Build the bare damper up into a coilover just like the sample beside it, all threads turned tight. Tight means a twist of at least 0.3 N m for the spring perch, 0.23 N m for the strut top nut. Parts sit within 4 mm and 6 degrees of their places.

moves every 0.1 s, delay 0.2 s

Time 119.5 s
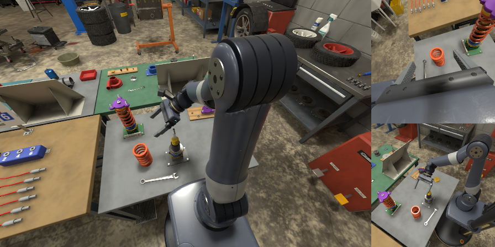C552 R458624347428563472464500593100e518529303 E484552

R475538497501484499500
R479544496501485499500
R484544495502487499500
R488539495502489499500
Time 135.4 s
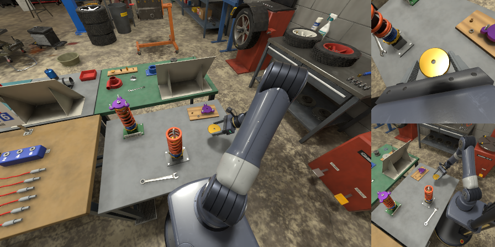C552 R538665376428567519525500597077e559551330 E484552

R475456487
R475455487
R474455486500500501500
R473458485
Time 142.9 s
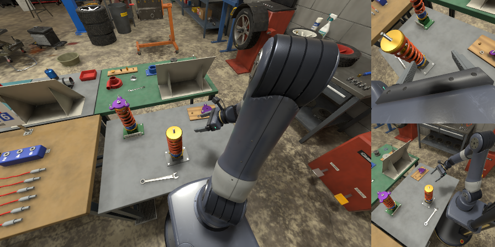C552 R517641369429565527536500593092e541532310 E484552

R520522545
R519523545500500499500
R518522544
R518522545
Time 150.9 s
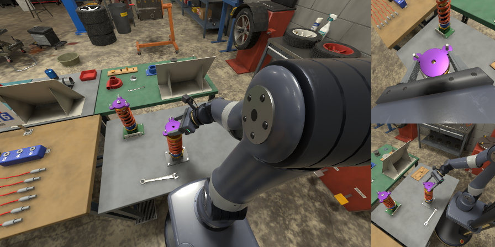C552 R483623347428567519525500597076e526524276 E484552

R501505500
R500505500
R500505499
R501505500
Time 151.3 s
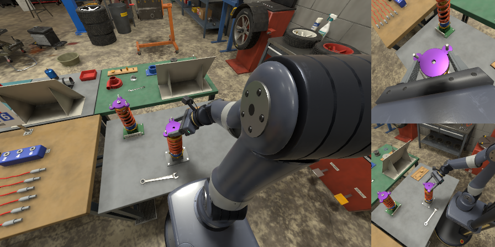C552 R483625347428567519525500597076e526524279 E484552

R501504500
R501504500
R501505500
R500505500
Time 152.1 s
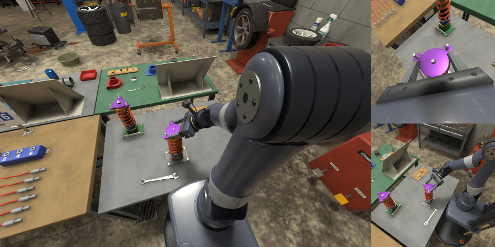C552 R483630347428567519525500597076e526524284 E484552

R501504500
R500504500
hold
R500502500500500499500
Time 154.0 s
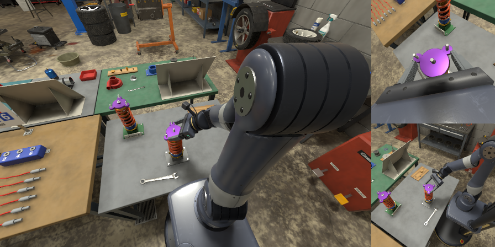C552 R483632347428567519525500597093e526525286 E484552

R501492500
R501483500
R501472500500498499500
R501462501500496499460
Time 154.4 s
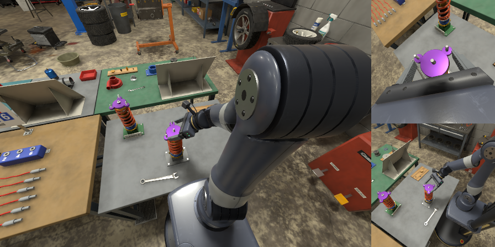C552 R483628347428567519525500597093e526524282 E484552

R504467506499487496460
R508481513499477492460
R511495521499470490460
R512502525501468490460
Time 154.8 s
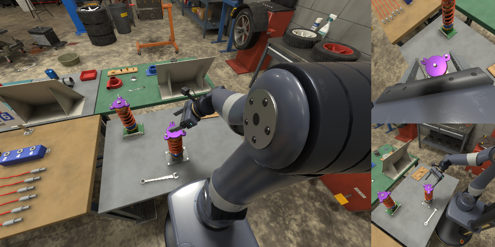C552 R485615350430572505506499600074e526524279 E484552

R513507528502468490467
R514508529503468490500
R516510530504468491500
R516512530506468492500
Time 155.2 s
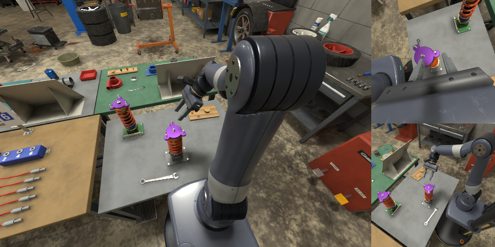C552 R491618362447582476459500591038e525528302 E484552

R516516531507468493500
R516520531507468494500
R517523530508468494500
R517526531509468495500
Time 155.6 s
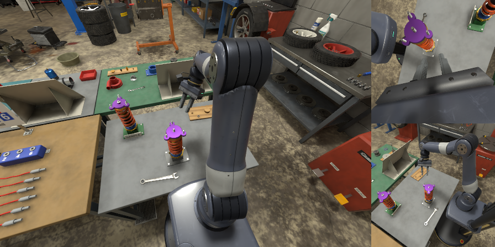C552 R498625375472589463420500561032e522537320 E484552

R517529531509468497500
R518532531509469498500
R518535531509468498500
R517537531509467499500
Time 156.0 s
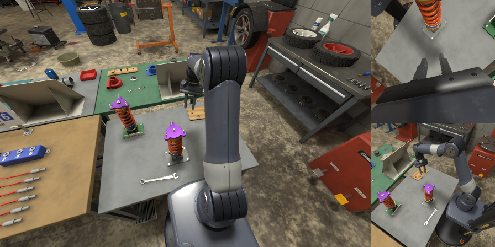C552 R506637389494594467401499517032e519546332 E484552

R517538531509468501500
R517539532510467502500
R516540532509467503500
R516540532509467504500
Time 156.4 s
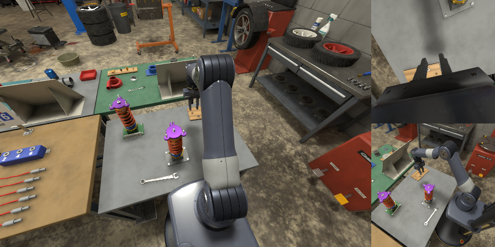C552 R513654403507597479405500467032e518555342 E484552

R516539531508468505500
R515538531508468506500
R513536529507470506500
R512533526505472506500
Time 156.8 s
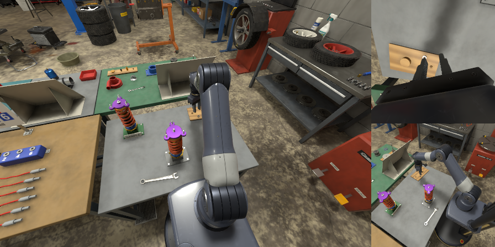C552 R520671417507600493432499426032e521566350 E484552

R509525520504479505500
R506516513503486504500
R503508507502492502500
hold
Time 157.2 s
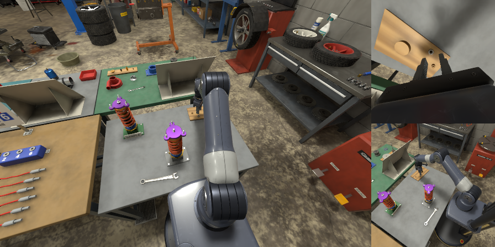C552 R524683426501600499460499408032e525576356 E484552

hold
hold
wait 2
R500499498
hold
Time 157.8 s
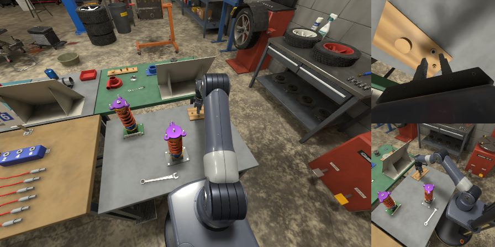C552 R524684426500600500462500407032e525577356 E484552

hold
R501506500
R501515500
R501522500500501500500
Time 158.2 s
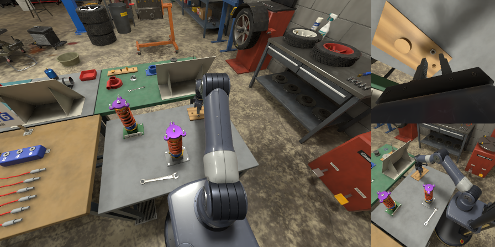C552 R524685426500600500462500407032e525577357 E484552

R500525499
R500521499
R500514499
R500506500
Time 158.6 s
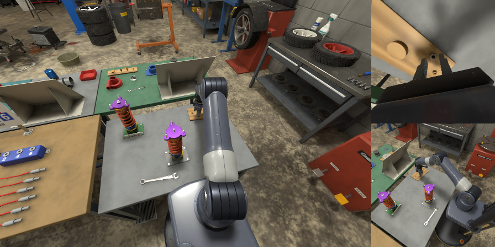C552 R524695426500600499461500408032e525584359 E484552

hold
hold
R500499499500500501480
hold
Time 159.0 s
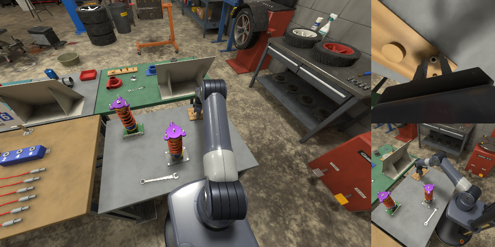C552 R524697426500600500461500408032e525585360 E484552

hold
hold
hold
hold
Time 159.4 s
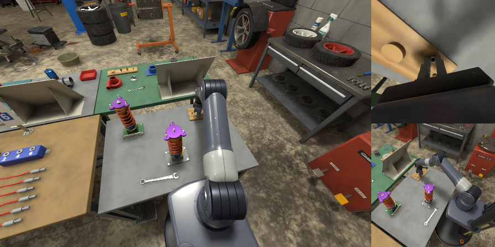C552 R524697426500600500461499408017e525585360 E484552

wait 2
R500490499
R500479497501499500500
R496469490501493500500
R491463482500486499500
R488459476499481499500
R486458472499478500500
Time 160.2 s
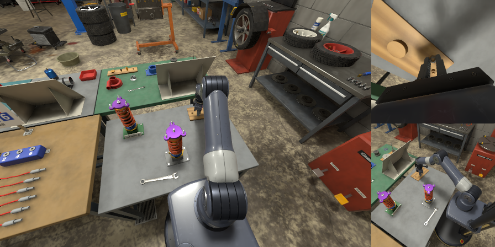C552 R522687424500600501468501405017e524574355 E484552

R485459470500476500500
R485460470500476500500
R485459470499476500500
R486459471499477500500
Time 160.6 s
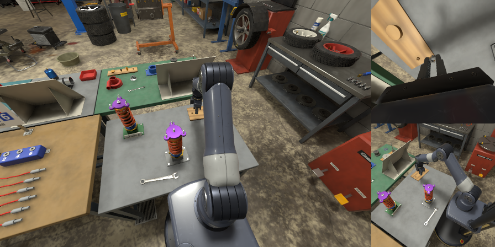C552 R516669412500600501502501400017e521556343 E484552

R486459471500476500500
R485459470500476500500
R485459470499476500500
R485459471499477500500
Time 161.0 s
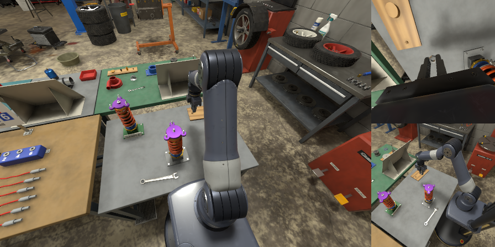C552 R510651400500600501537501407017e519542328 E484552

R486460470500476500500
R485461469500475500500
R484464466499474500500
R483468463499472500500
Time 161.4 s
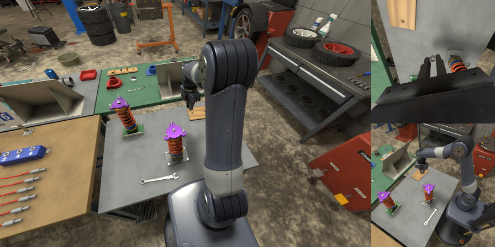C552 R503634387500600501568500426017e518533312 E484552

R482476459500470500500
R481483457500468501500
R482492455499467500500
R483500456499468500500
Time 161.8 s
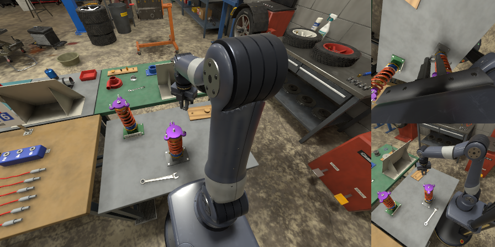C552 R495621370500600501593500463017e519527295 E484552

R484507459499471500500
R487510465500476501500
R490510474500482501500
R494507484500489500500
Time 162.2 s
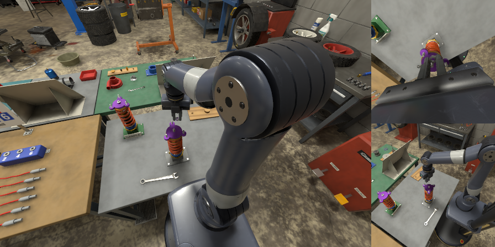C552 R487622353501600500600499508017e521525284 E484552

R498503493499495500500
hold
hold
R500500500
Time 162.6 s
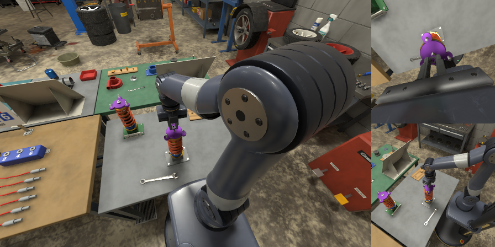C552 R485625346500600500597500522017e522524282 E484552

hold
R501501500
R501503500
R500505500
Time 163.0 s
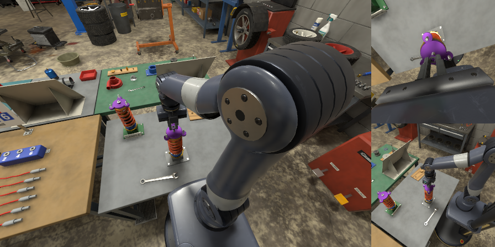C552 R485625346500600500598500522017e522524283 E484552

R500505500
R500505500501500500500
R501506500
R500507500
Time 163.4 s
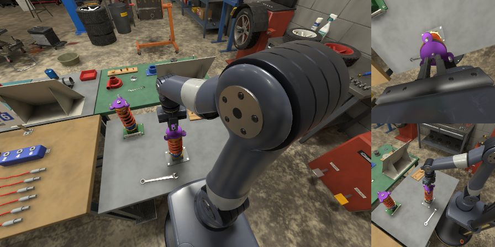C552 R485627347500600500598500522017e521524283 E484552

R500506500
R500505499
R500504499
hold
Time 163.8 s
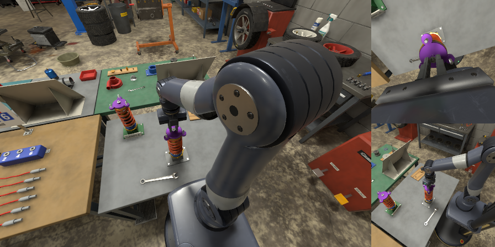C552 R485629347500600501598499522017e520525285 E484552

hold
R500501499499524501500
R500500499499549501500
R500500499499559501500
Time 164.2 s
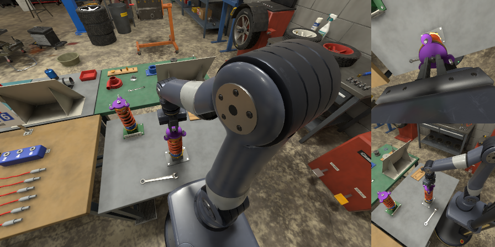C552 R485629347500600501600500509017e520525284 E484552

R500500499499560500500
R500500499499560500500
R500500499499559501500
R500500499499559501500
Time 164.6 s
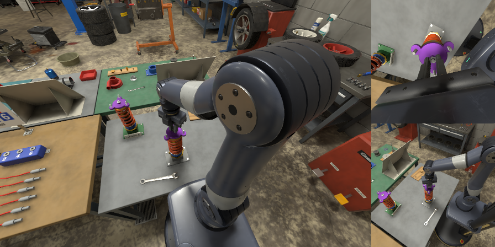C552 R485629347500600500570500428017e520525285 E484552

R500500499499560500500
R501500499499560500500
R501500499499559501500
R501500499499559501500
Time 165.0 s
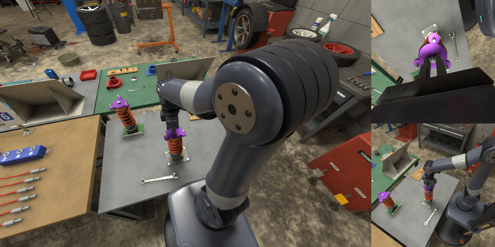C552 R485629347500600500488500401017e520525285 E484552

R501500499499559500500
R501500498499559500500
R501500498499560501500
R501500498499560501500
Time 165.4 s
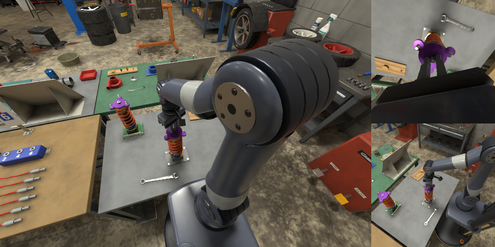C552 R485630347500600501416501446017e520525285 E484552

R501500498499559501500
R500500498499559501500
R500500498499559501500
R500500498499560501500
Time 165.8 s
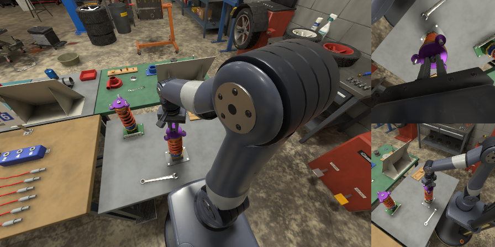C552 R485630347500600501405500531017e520525285 E484552

R500500498499560501500
R500500498499559501500
R500500498499558501500
R499500498499559501500
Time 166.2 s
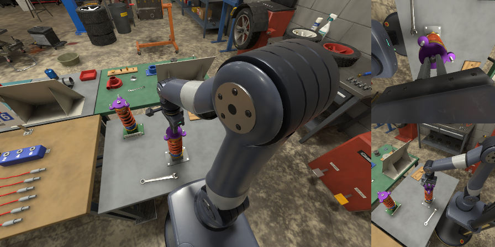C552 R485630347500600501465500594017e520525285 E484552

R499500498499559500500
R499500498499559501500
R499500499500555501500
R499500499500535501500
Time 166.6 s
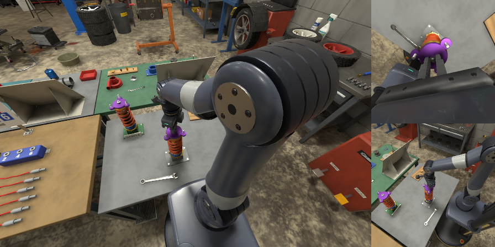C552 R485630347500600500550499587017e520525285 E484552

R499500499499513500500
hold
R499500499500500501500
hold
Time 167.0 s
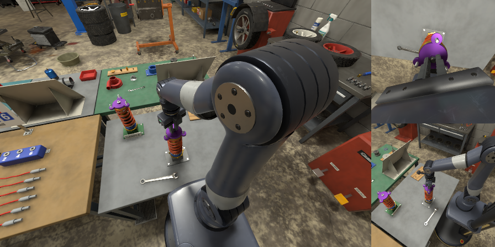C552 R485630347501600500575499566017e520525285 E484552

hold
R500500500500500500500
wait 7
R500500500500500500513
hold
R500500499500496501500
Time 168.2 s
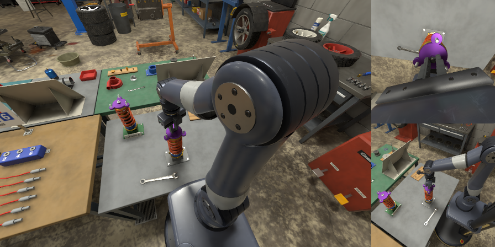C552 R485630347501600500575499566017e520525285 E484552

R500499499500476501500
R500499500500454500500
R500499500500444499500
R501500500500442500500
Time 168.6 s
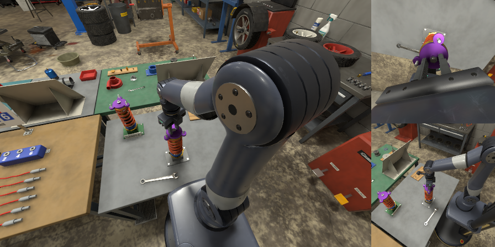C552 R485630347500600500557500582030e520525285 E484552

R501500500500442500500
R501500500501442500500
R501500500501442500500
R501499500500442500500
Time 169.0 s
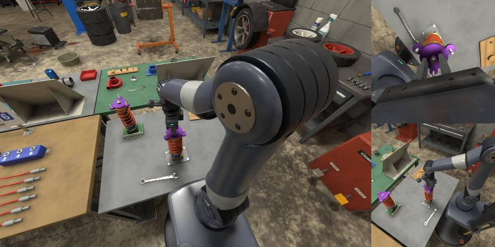C552 R485630347500600500473500596030e520525285 E484552

R501499500500442500500
R500500500500442500500
R501500499500442500500
R501500500501443500500
